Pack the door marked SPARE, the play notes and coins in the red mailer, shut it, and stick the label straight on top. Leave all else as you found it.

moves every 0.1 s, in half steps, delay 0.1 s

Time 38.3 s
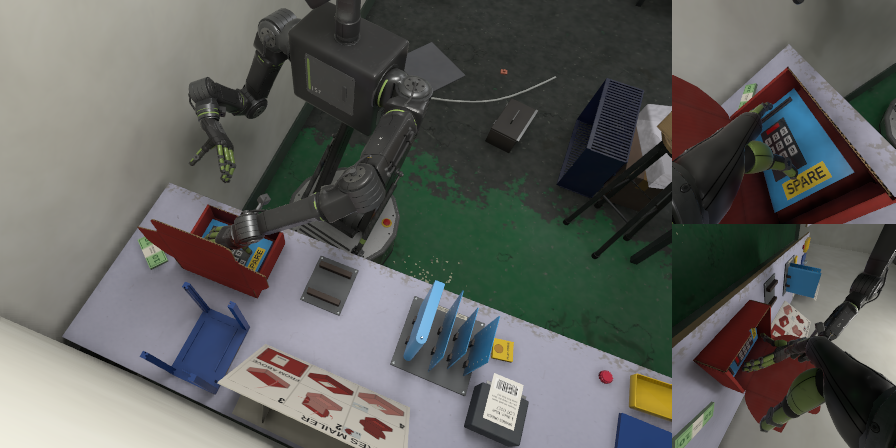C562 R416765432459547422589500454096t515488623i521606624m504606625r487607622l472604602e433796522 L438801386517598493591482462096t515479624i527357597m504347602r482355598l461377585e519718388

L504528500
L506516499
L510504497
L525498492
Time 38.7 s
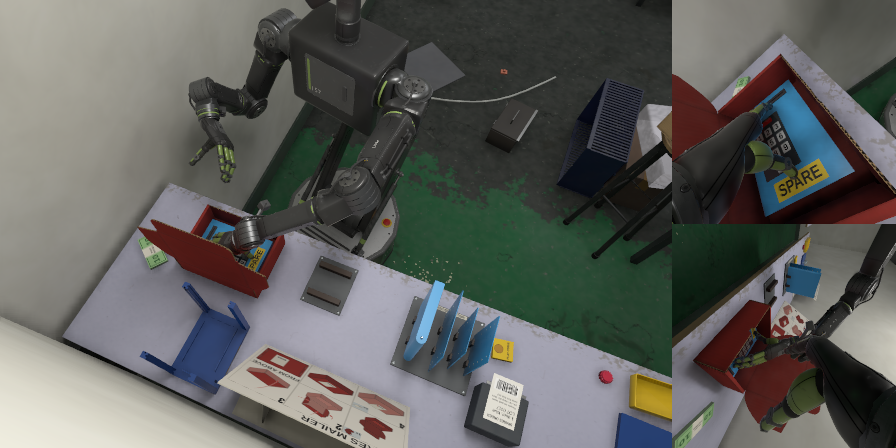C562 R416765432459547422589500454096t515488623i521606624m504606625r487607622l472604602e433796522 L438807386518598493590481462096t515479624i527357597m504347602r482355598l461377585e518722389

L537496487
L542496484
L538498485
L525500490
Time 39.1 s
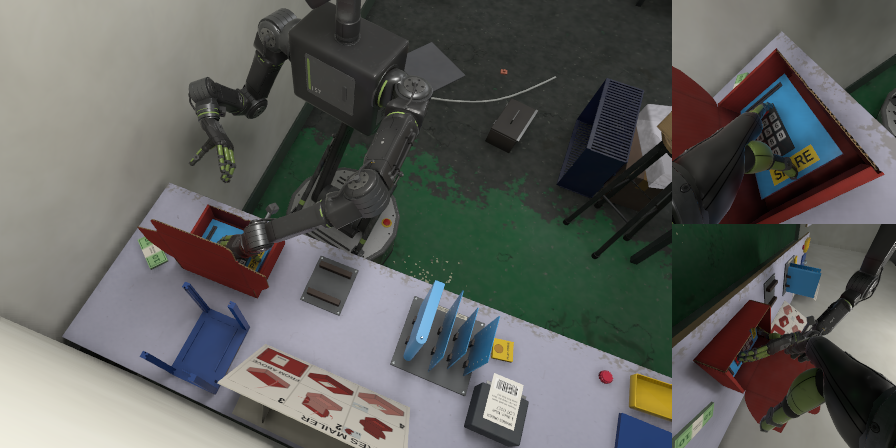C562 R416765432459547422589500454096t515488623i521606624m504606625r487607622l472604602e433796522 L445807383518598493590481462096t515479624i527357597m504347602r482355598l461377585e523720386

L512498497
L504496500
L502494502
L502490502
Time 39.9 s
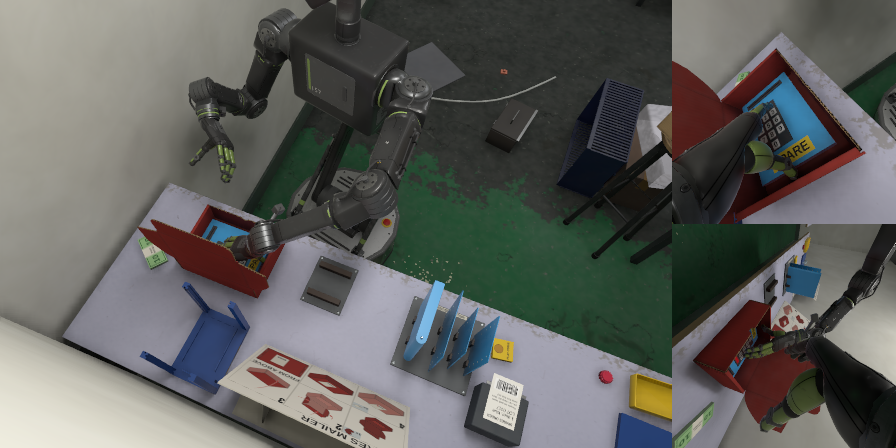C562 R416765432459547422589500454096t515488623i521606624m504606625r487607622l472604602e433796522 L448803382518598493590481462096t515479624i527357597m504347602r482355598l461377585e527717385

L473438532505500513500
L489440529507496515500
L518446522506494517500
L558452507504490518500
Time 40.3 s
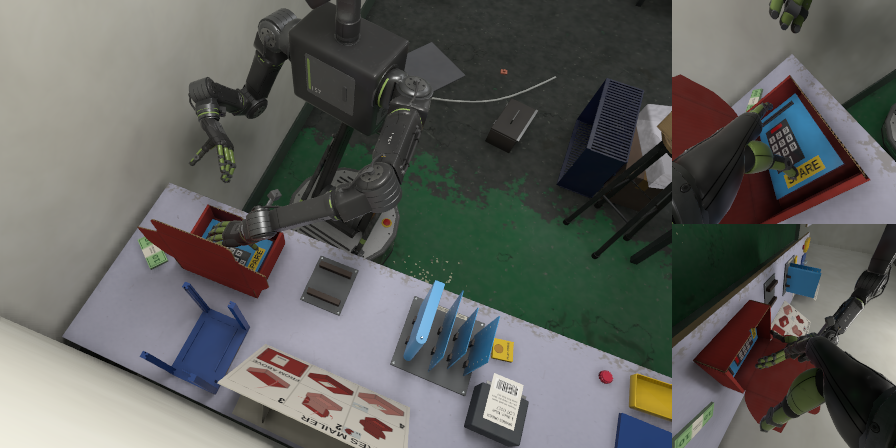C562 R416765432459547422589500454096t515488623i521606624m504606625r487607622l472604602e433796522 L444791387510599496592489462096t515479624i527357597m504347602r482355598l461377585e530711385

L591456498504488518500
L605458496506486519500
L607458494506486519500
L607460494506486519500
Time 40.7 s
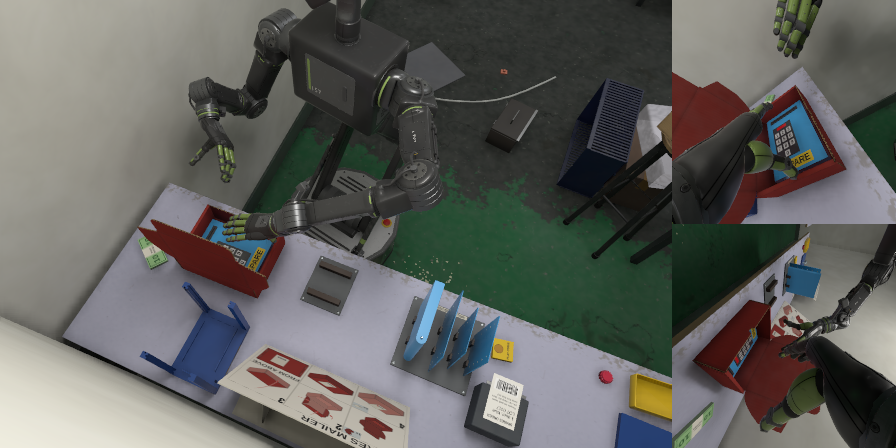C562 R416765432459547422589500454096t515488623i521606624m504606625r487607622l472604602e433796522 L459781388495600500596504471096t515479624i527357597m504347602r482355598l461377585e554704382

L607462496506486517500
L603462498504488516500
L595464499505490514500
L572474499505490511500
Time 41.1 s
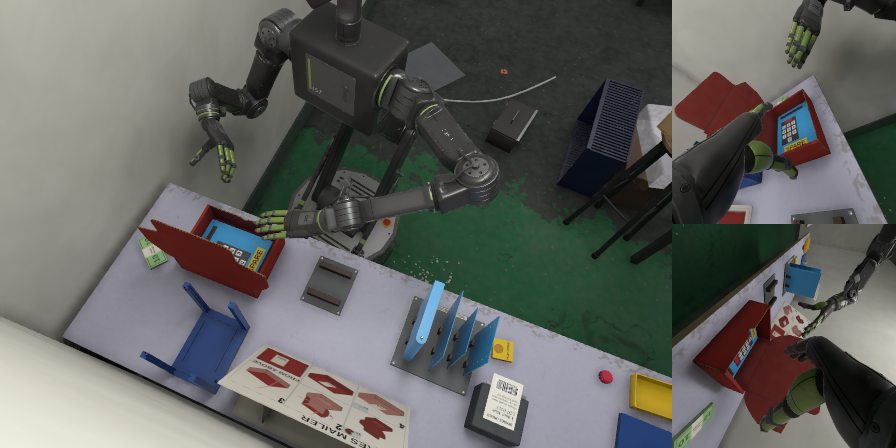C562 R416765432459547422589500454096t515488623i521606624m504606625r487607622l472604602e433796522 L482772386481598502596519481096t515479624i527357597m504347602r482355598l461377585e585707388

L548482498503494506500
L524490498502498502500
hold
hold
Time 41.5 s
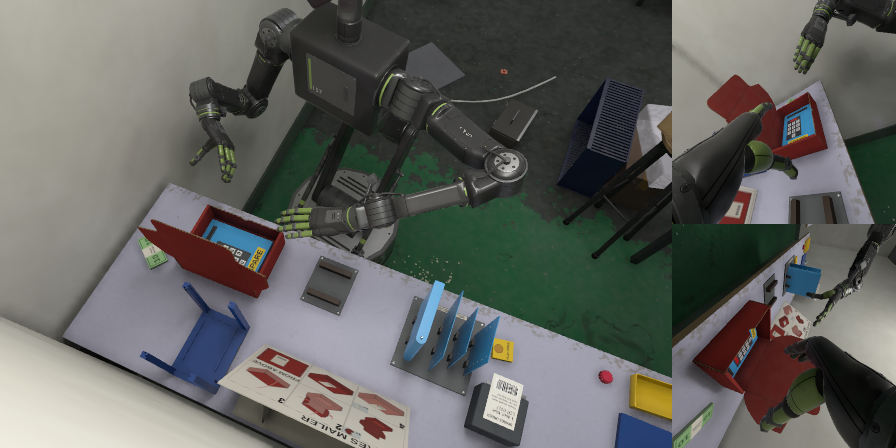C562 R417765432459547422589500454096t515488623i521606624m504606625r487607622l472604602e433796522 L493767386474597503596526487096t515479624i527357597m504347602r482355598l461377585e600713395

hold
L478506504498502496500
L453516504497506492500
L427526505497510488500
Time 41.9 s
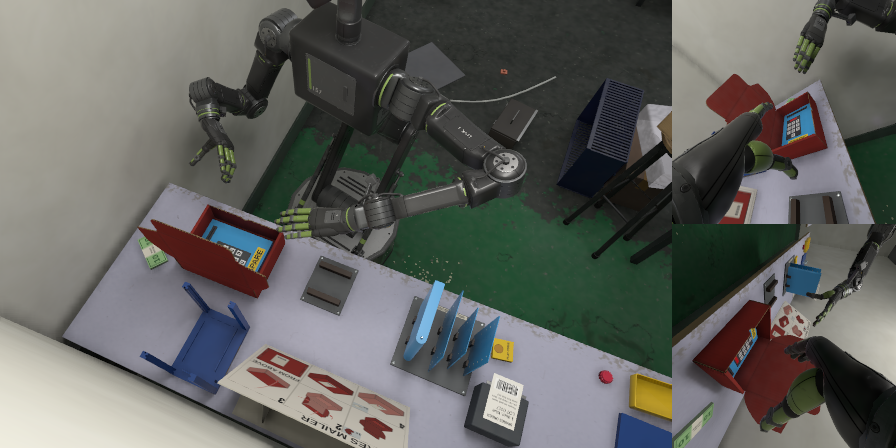C562 R417765432459547422589500454096t515488623i521606624m504606625r487607622l472604602e433796522 L491768386475597503596525486096t515479624i527357597m504347602r482355598l461377585e598712394

L407532505496512484500
L399534507494512481500
L399534509494512483500
L401534509494514483500
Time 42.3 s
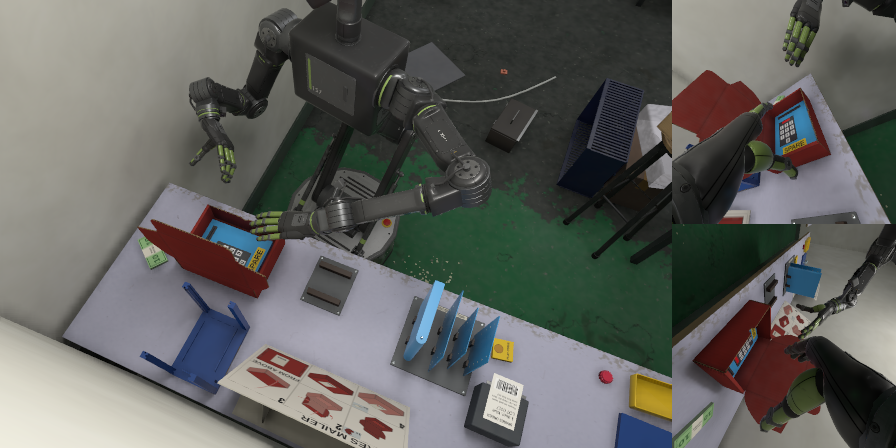C562 R416765432459547422589500454096t515488623i521606624m504606625r487607622l472604602e433796522 L473775387488599502597513477096t515479624i527357597m504347602r482355598l461377585e573705384

L401536509496514484500
L401536509496514484500
L405538507494512483500
L424544501494510483500
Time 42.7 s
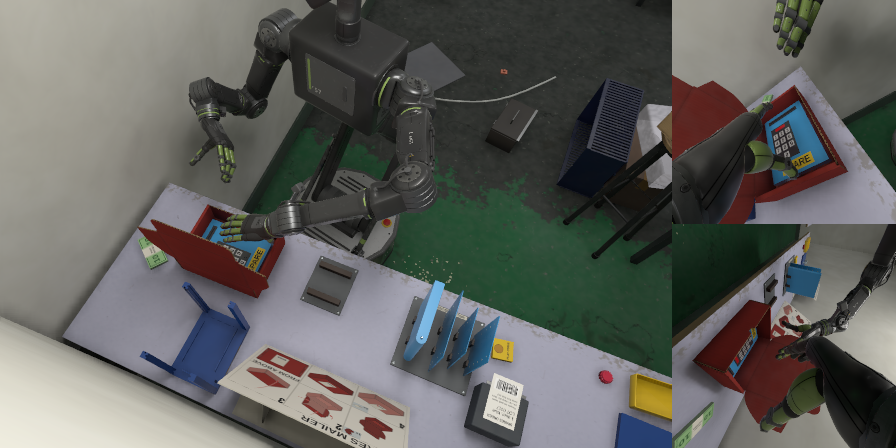C562 R416765432459547422589500454096t515488623i521606624m504606625r487607622l472604602e433796522 L452784388501600500594499467096t515479624i527357597m504347602r482355598l461377585e543707382

L450552493494508483500
L479560486493504485500
L498560484493500489500
L503548486495500493500
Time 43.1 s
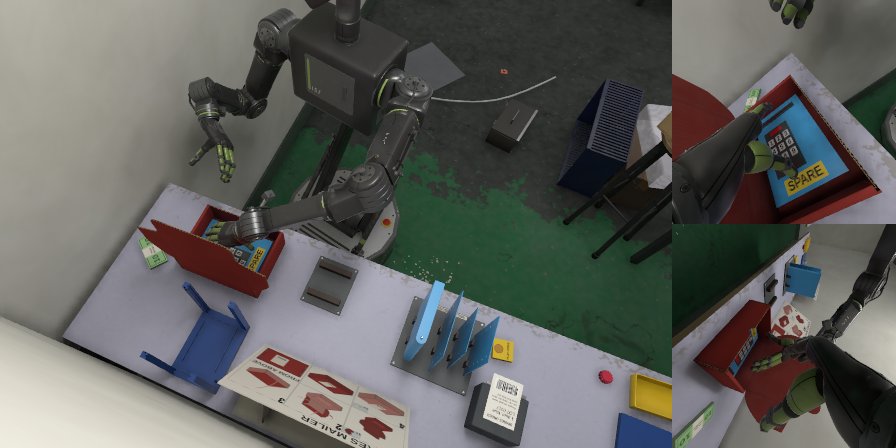C562 R416765432459547422589500454096t515488623i521606624m504606625r487607622l472604602e433796522 L440796387514599495591485461096t515479624i527357597m504347602r482355598l461377585e523715386

L505536494
L504532498
L502526498
L502514500
